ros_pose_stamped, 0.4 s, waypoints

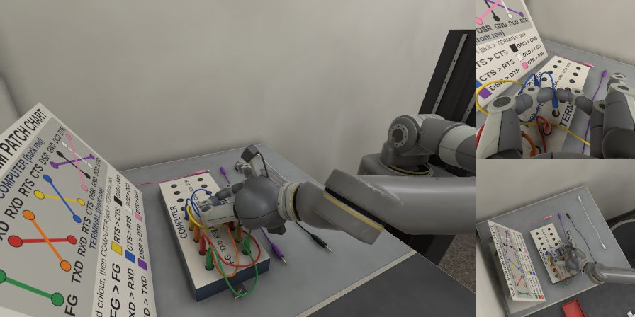R 689 73 904, 52 -75 -40, -82 -58 3, 2, tips 0 -16 158, 30 107 171, 0 10 160, -30 101 173. Base. Camera 766 480 1213, -26 -85 -46, -96 29 1
pose: {position: {x: 0.6888, y: 0.0734, z: 0.9038}, orientation: {x: 0.746, y: -0.378, z: 0.482, w: 0.261}}
gripper: {position: 0.0024}
thumb: {thumb_x: 0.0000, thumb_y: -0.0162, thumb_z: 0.1583}
index: {index_x: 0.0303, index_y: 0.1065, index_z: 0.1712}
middle: {middle_x: 0.0000, middle_y: 0.0095, middle_z: 0.1603}
ring: {ring_x: -0.0303, ring_y: 0.1012, ring_z: 0.1729}
base: {forward: 0.0000, left: 0.0000, turn_left: 0.000}

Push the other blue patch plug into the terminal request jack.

pose: {position: {x: 0.6935, y: 0.0706, z: 0.8931}, orientation: {x: 0.756, y: -0.351, z: 0.493, w: 0.248}}
gripper: {position: 0.0000}
thumb: {thumb_x: 0.0000, thumb_y: -0.0122, thumb_z: 0.1563}
index: {index_x: 0.0303, index_y: 0.1103, index_z: 0.1686}
middle: {middle_x: 0.0000, middle_y: 0.0030, middle_z: 0.1568}
ring: {ring_x: -0.0303, ring_y: 0.0985, ring_z: 0.1742}
